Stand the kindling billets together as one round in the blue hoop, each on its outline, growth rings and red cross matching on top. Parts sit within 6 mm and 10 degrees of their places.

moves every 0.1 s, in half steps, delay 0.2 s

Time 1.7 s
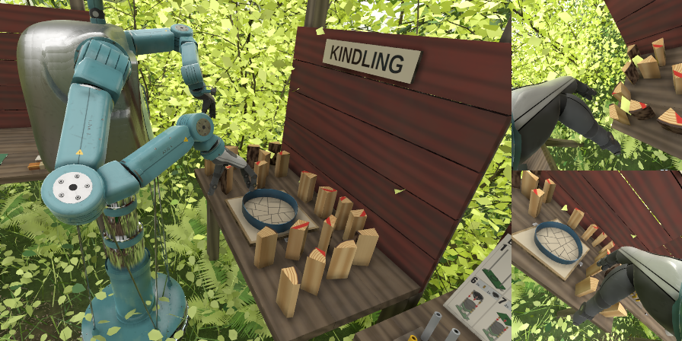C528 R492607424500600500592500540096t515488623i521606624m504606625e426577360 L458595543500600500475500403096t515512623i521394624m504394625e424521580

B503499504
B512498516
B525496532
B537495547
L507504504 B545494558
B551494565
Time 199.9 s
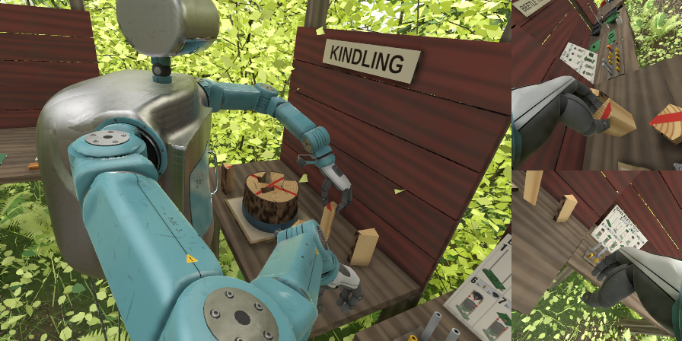C528 R552629350500600498596500528039t515520625i521574626m504573625e499557281 L572619443500600500419500558024t515475624i521435626m504437626e509556517

L387434575502534501500e385478568
L386468577500536503500
L388488578500534503500
L389502577500534503500
L397502570500532503500
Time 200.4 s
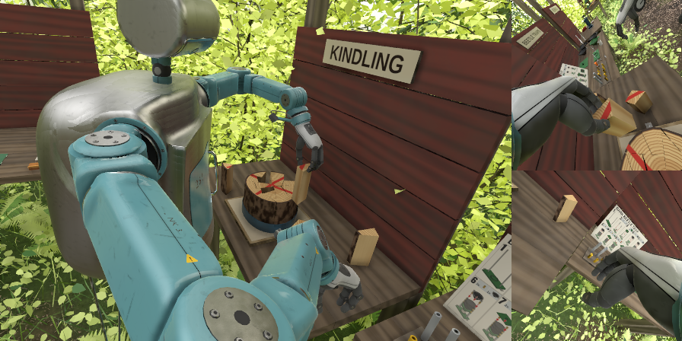C528 R552629350500600498596500528039t515520625i521574626m504573625e499557281 L545600461501600500438500579024t515475624i521435626m504437626e478551534

L421502554500524503500
L448502534502516501500
L476502516
hold
hold
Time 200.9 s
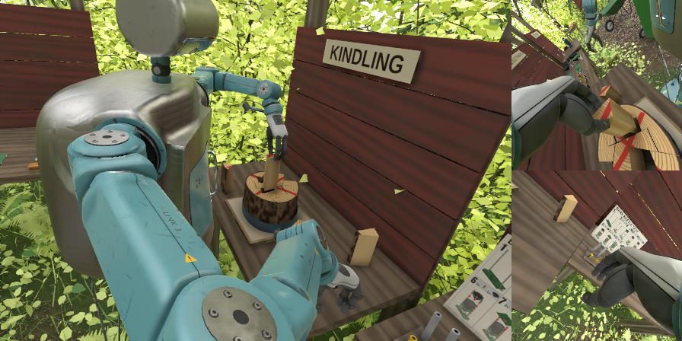C528 R551629350500600498596500528039t515520625i521574626m504573625e499557281 L524600475501600501457500590024t515475624i521435626m504437626e456553537

hold
hold
hold
hold
L510502498501500508500
L518504494503500515500
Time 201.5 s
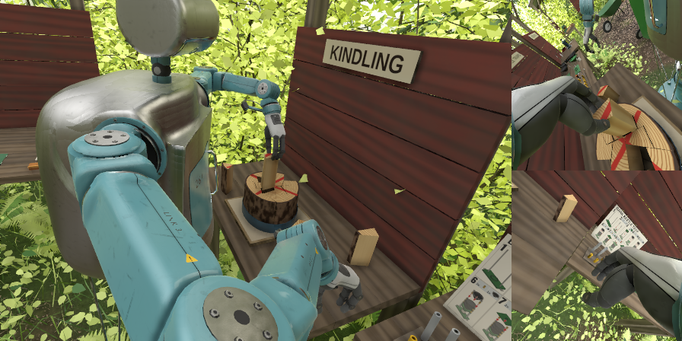C528 R551629350500600498596500528039t515520625i521574626m504573625e499557281 L524600476500600501457499590024t515475624i521435626m504437626e457553537

L523506491505500519500
L522506492506500518500
L522506492506500518500
L521506494504498517500
L514504496502498510500
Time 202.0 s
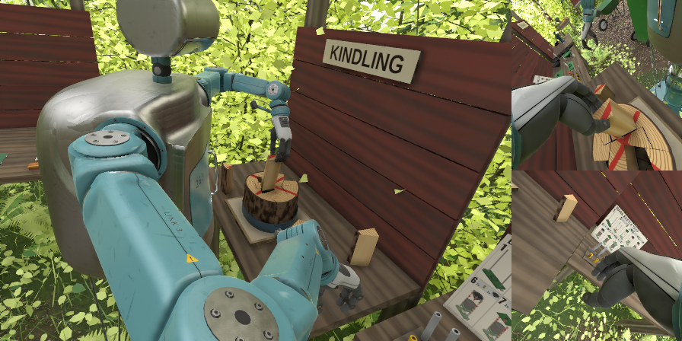C528 R552629350500600498596500528039t515520625i521574626m504573625e499557281 L528602474486599504458490590024t515475624i521435626m504437626e471552536

hold
L498498499500500500500
hold
hold
hold
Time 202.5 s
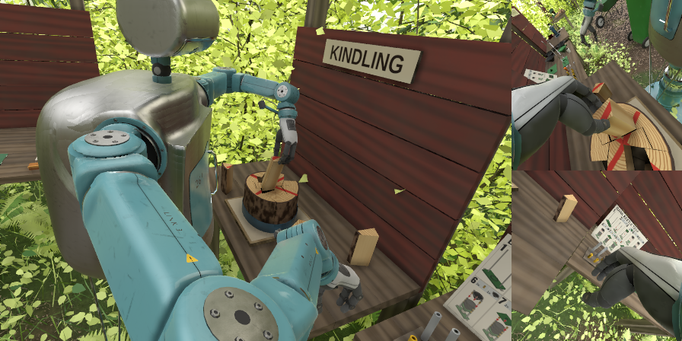C528 R551629350500600498596500528039t515520625i521574626m504573625e499557281 L530602473480598505458486590024t515475624i521435626m504437626e475552535

L500500500
L501502498
L501504498500498500500
L500508500
L500510500
L504508501
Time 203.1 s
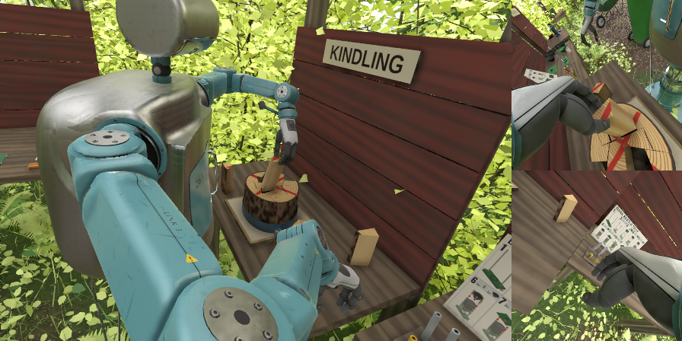C528 R551629350500600498596500528039t515520625i521574626m504573625e499557281 L531603473480598505457486589024t515475624i521435626m504437626e475552535

L509504502
L503500503500500497500
L495500503498500493500
L489500504498500490500
L487500503498500490500
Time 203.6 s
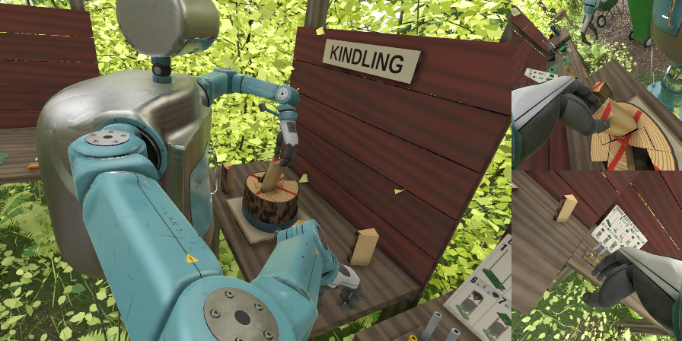C528 R552629350500600498596500528039t515520625i521574626m504573625e499557281 L531605474481598505457487589024t516475624i521435626m504437626e475552535

L487500503498500490500
L487500503498500490500
L486500504498500490500
L486502504495500491500
L489504504495500491500
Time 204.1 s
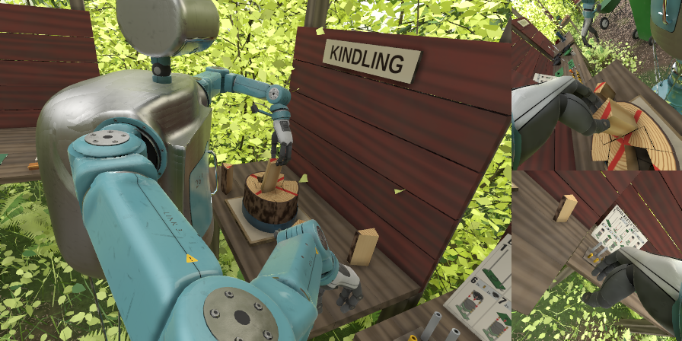C528 R551629350500600498596500528039t515520625i521574626m504573625e499557281 L528605474491600503456493589024t515475624i521435626m504437626e466552537

L489504504498500490500
L489504504498500493500
L489506501498500496500
L490506502498500496500
L490508502499500494500t500481495m500507497
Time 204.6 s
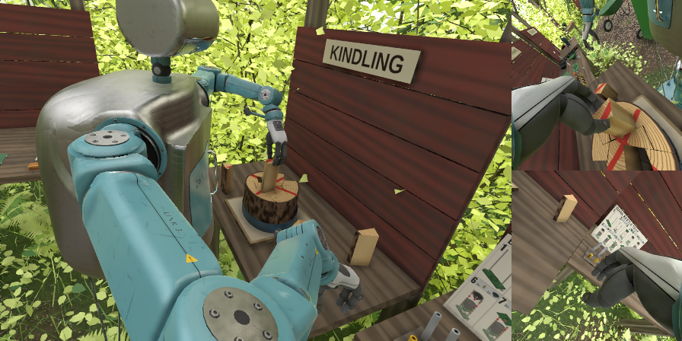C528 R551629350500600498596500528039t515520625i521574626m504573625e499557281 L525606475498600500455499590024t515475624i521435626m504437626e459552537

L492506501498500496500
hold
hold
hold
L500510500501500498500
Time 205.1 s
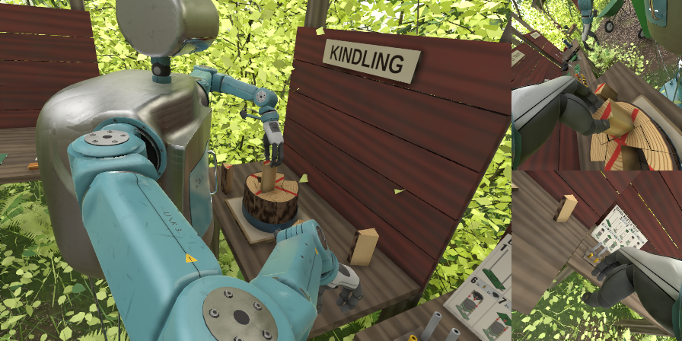C528 R551629350500600498596500528039t515520625i521574626m504573625e499557281 L524607475501600499456501590024t515475624i521435626m504437626e456552537

L500520500
L500532500
L502542501498498499500
L502554501
L500560500500498500500
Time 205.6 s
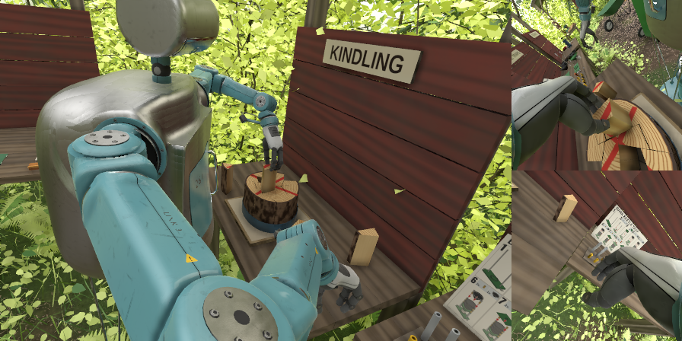C528 R551629350500600498596500528039t515520625i521574626m504573625e499557281 L524614476501600499455501589024t515475624i521435626m504437626e456553537

L500562500
L500562500
L500550500
L500536500500498500500
L500524500t502481495i500513496
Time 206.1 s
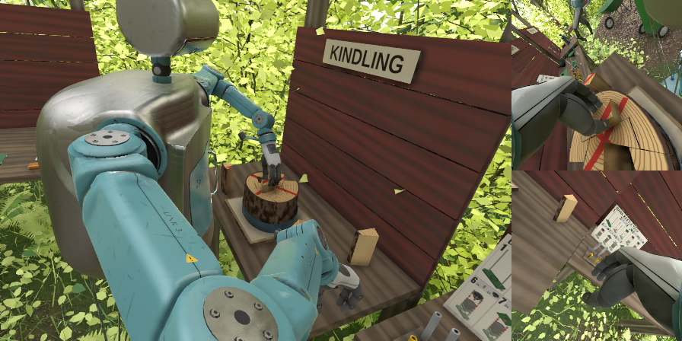C528 R551629350500600498596500528039t515520625i521574626m504573625e499557281 L524629476501600499454501589024t515475624i521435626m504437626e460553537

L500514500
L500506500
hold
hold
Lt501490498i499507498m500504498
L500500500t501500500i499500500m500501500
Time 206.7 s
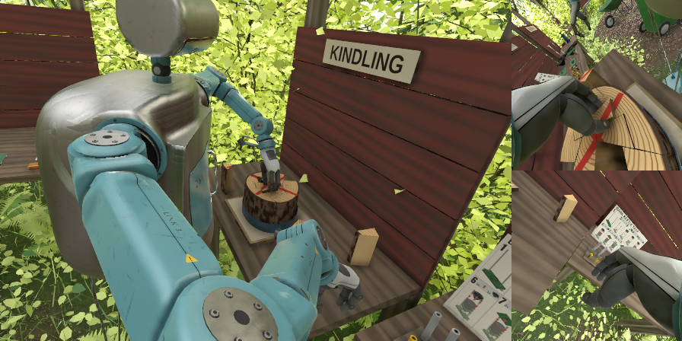C528 R551629350500600498596500528039t515520625i521574626m504573625e499557281 L524633476501600499453501589024t515475624i522436626m504437626e463554537

L500498500t500501500i500499500m500499500
L500496500t500502500i500498500m500498500
L500492500t500502500i501498500m500497500
L500486500t500502500i500497500m500497500
L500482500t500503500i500495500m500493500
L500484500t500501500
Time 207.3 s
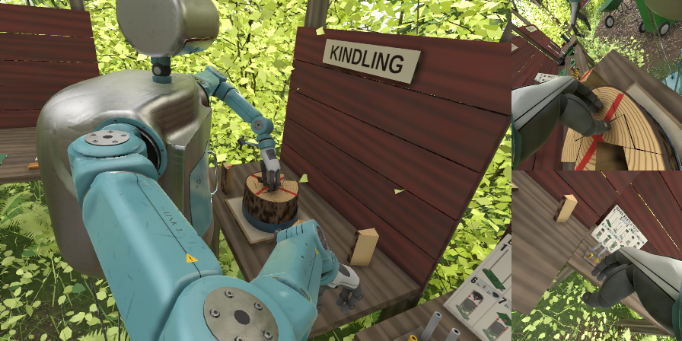C528 R551629350500600498596500528039t515520625i521574626m504573625e499557281 L524632476501600499454501589029t515477625i521433626m504435626e462554537

L500490500t500499500m500496500
hold
hold
hold
hold
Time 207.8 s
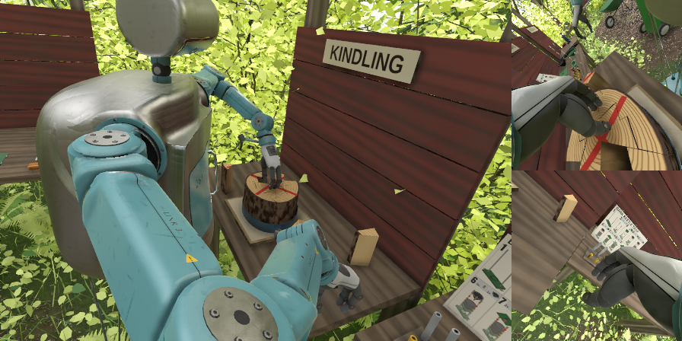C528 R551629350500600498596500528039t515520625i521574626m504573625e499557281 L524629476501600499453501589035t515478625i521428626m504428626e461554537

L516500490500494500500t500504500i500496500m500496500
L536500478500484500500t500510500i500490500m500491500
L565500460500472500500t500515500i500485500m500486500
L590500445500460500500t500518499i500483499m500483499e598516483
L605500434500452500500t500518499i500482499m500482499e618512471
L613498430501450498500t500518499i500484499m500481499
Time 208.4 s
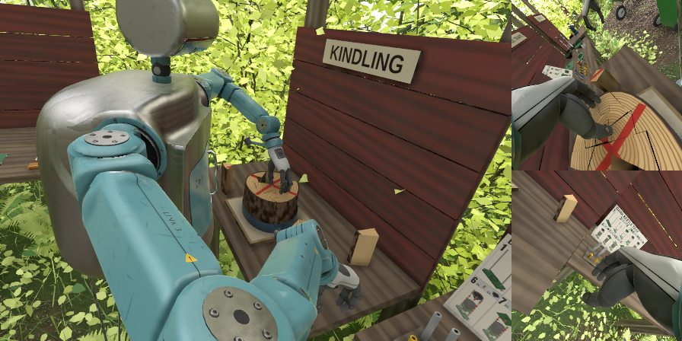C528 R551629350500600497596500528039t515520625i521574626m504573625e499557281 L534629470501600499441501581057t515489625i521417626m504418626e469555536

L614498429501448498500t500514499m500486500
L614500429500448500500
L614500429498448499500i500496499
L616500430498448499500
L616502430501448498500e598522392
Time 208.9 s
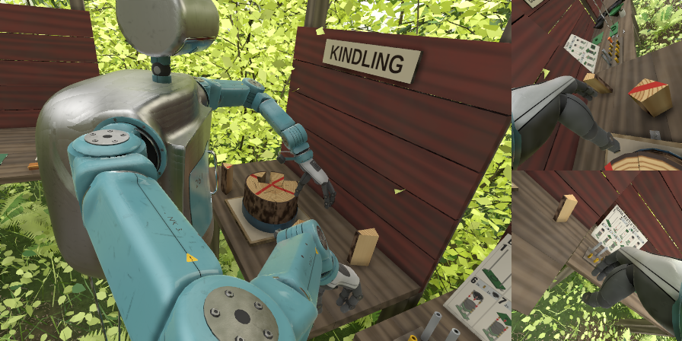C528 R551629350500600497596500528039t515520625i521574626m504573625e499557281 L563629451500600500411500546096t515511623i522398625m504396625e501560524

L614506429501448498500e589516381
L610512431501450498500e575518373
L602516437500454500500e558520371
L575514454500466500500
L547510472501478498500
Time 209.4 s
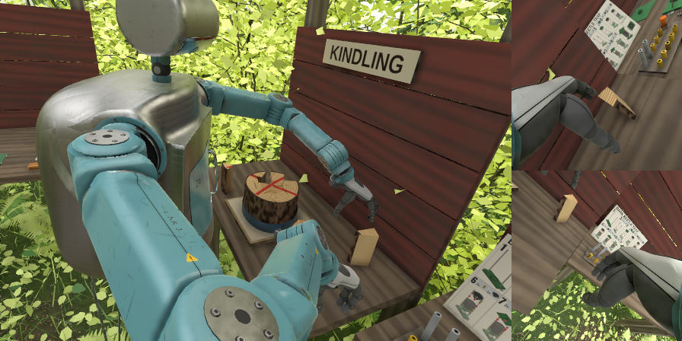C528 R551629350500600497596500528039t515520625i521574626m504573625e499557281 L593631432500600500400500502096t515511623i522395624m504395625e525566495

L523506488501488498500
hold
hold
hold
hold
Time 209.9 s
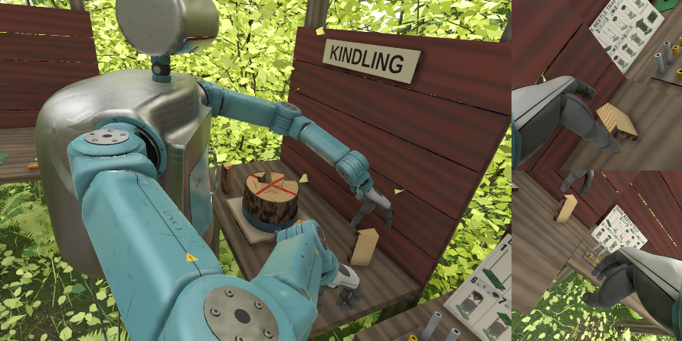C528 R551629350500600498596500528039t515520625i521574626m504573625e499557281 L602633427500600500401500487096t515511623i522395624m504395625e530568478

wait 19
Lt500493501i499508501m500503500
Lt500491501i499509501m500509500
Li500508501m500510500
Lt500495500i500504500m500505500
Lt500499500m500499500
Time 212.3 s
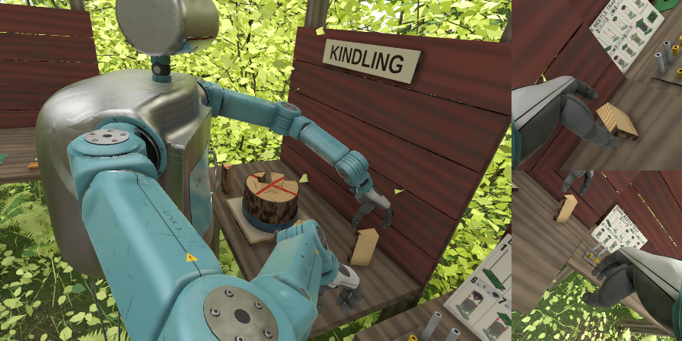C528 R551629350500600498596500528039t515520625i521574626m504573625e499557281 L602633427500600500401500487087t515504624i521403625m504401625e530568478

Lt500494501i500505501m500501500
L500502500t500499500i500501500m500502500
L502508501498500499500
L502518501i500498500
L502534501
L500542500
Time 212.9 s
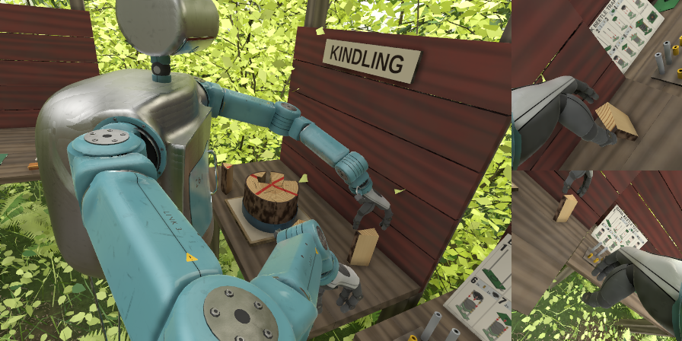C528 R551629350500600498596500528039t515520625i521574626m504573625e499557281 L602634427500600500401500487079t515500624i521406625m504405625e530570478

L500538500
L501524498
L500512500
hold
hold
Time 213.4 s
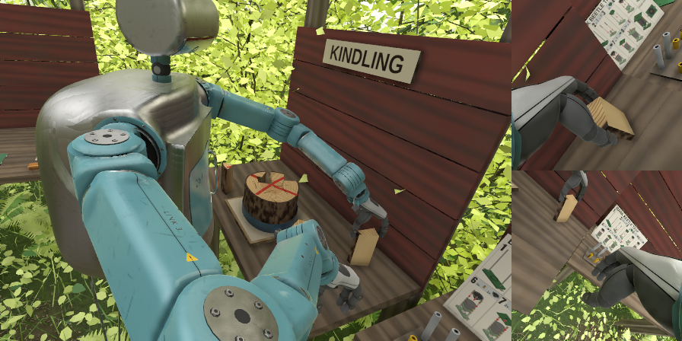C528 R551629350500600498596500528039t515520625i521574626m504573625e499557281 L602642427500600500401500487080t515500624i521406626m504405625e529574476

Lt500496500i500502500m500503500
Lt500491500i500508500m500509500
Lt500488500i500511500m500512500
Lt500488500i500511500m500512500
Lt500499500i500511500m500504500
Lt500496500i500500499m500501500
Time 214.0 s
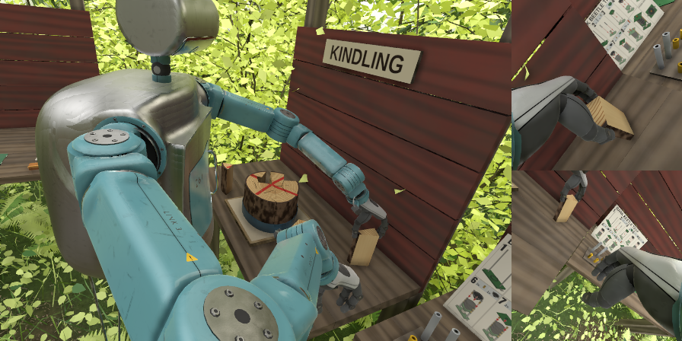C528 R551629350500600498596500528039t515520625i521574626m504573625e499557281 L602642427500600500401500487064t515493624i521414626m504413626e529574476

Lt500488500i500503500m500503499
Lt501479499i500506500m500504499
L497494503500502500500t501480499i500509500m500506499
L486474514500510500500t501481498i500511499m500509499
L469446531500522500500i499512499e490462575
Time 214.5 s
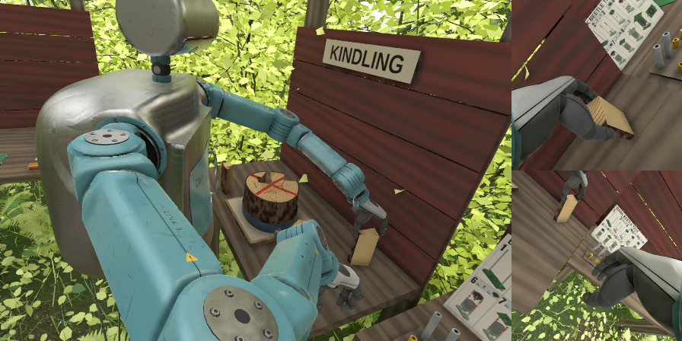C528 R551629350500600498596500528039t515520625i521574626m504573625e499557281 L602642427500600500401500488061t516490625i521415626m504413625e529574477

L443408559500540500500t500482498e470438623
L419380584500556500500t500481498e441426651
L406366596502564501500e414422652
L401372597500568503500e398428634
L399402596500570503500
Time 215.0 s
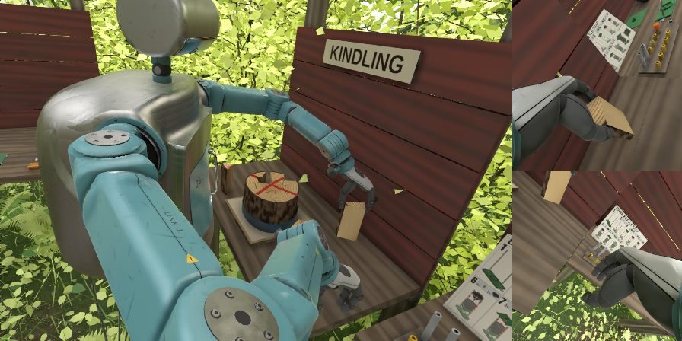C528 R552629350500600498596500528039t515520625i521574626m504573625e499557281 L586617444501600500404501526061t515491625i521416625m504414626e518558508

L401436597500570503500
L402468598499568502500
L401490600499568502500
L401498600500568503500
L404500599500570503500
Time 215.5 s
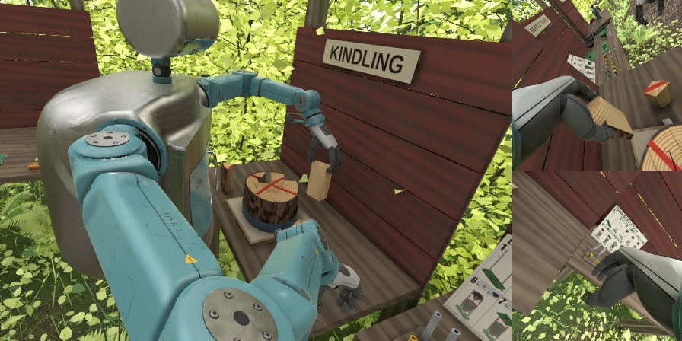C528 R551629350500600498596500528039t515520625i521574626m504573625e499557280 L562603467501600500432501574061t515491625i521416625m504414626e494552528

L404500599500570503500
L402502598500568500500
L405502595500566500500
L414502587500562503500
L436502567500546503500
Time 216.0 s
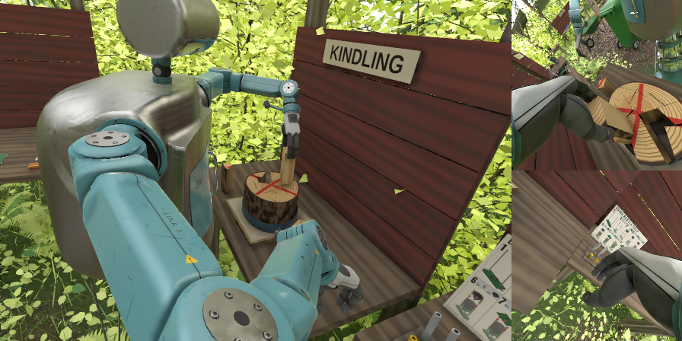C528 R551629350500600498596500528039t515520625i521574626m504573625e499557280 L534603495502600500493500600060t515491625i521417625m504414626e467552537

L460502542500530503500
L480500520
L494500508502504501500
L499500502
hold
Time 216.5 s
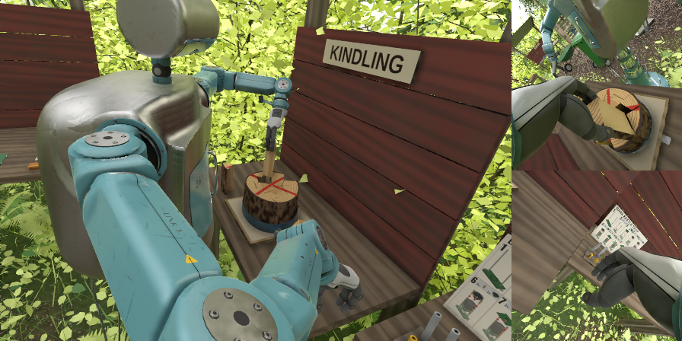C528 R551629350500600498596500528039t515520625i521574626m504573625e499557280 L525603505501600500518500598059t515490625i521417625m504414626e463552537

hold
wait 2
L511502493505500509500
L522504487510500519500
L528504482513500522500
L524504484512500520500
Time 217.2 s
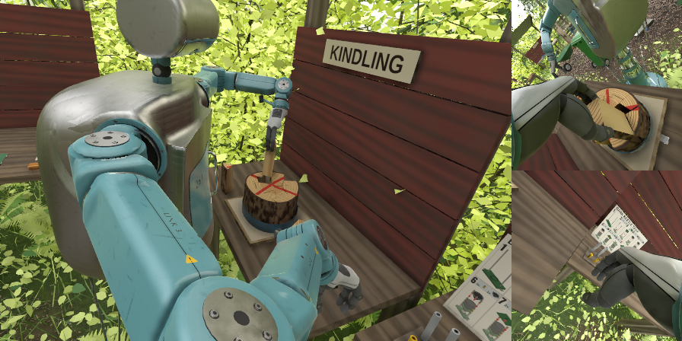C528 R551629350501600498596500528039t515520625i521574626m504573625e499557281 L526603505496600502518498598059t515490625i521417625m504414626e468553536

L513502490508500512500t499482498
hold
hold
hold
hold
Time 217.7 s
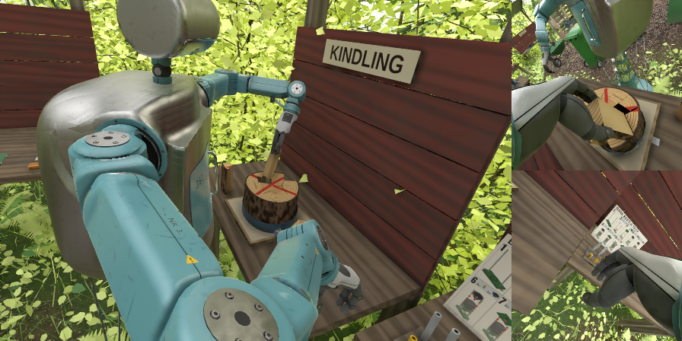C528 R551629350500600498596500528039t515520625i521574626m504573625e499557281 L529604502484598510518493598059t515490624i520417625m504414626e476553535

L500500500499500502500
L500500500499498502500
L500502500499498502500
L500506500
L500510500
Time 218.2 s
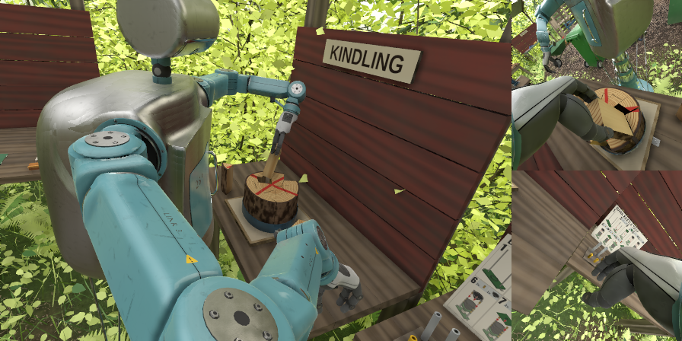C528 R551629350500600498596500528039t515520625i521574626m504573625e499557281 L529604502483598509518494598059t514490624i520417625m504414626e477553535

L504508498
L508504496
L503502500498500499500
L495500503497500495500
L488500505496500492500
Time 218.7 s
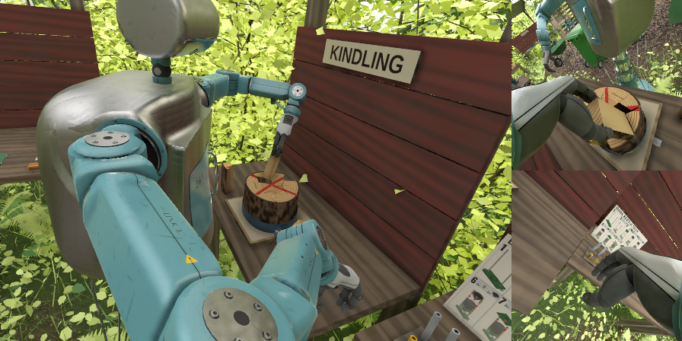C528 R552629350500600498596500528039t515520625i521574626m504573625e499557280 L530606502483598508517495598059t514490624i520417625m504414626e477554535

L488500505496500489500
L488502505495500491500
L488502505495500491500
L488502505495500491500t502482498i500509499
L491502505495500491500
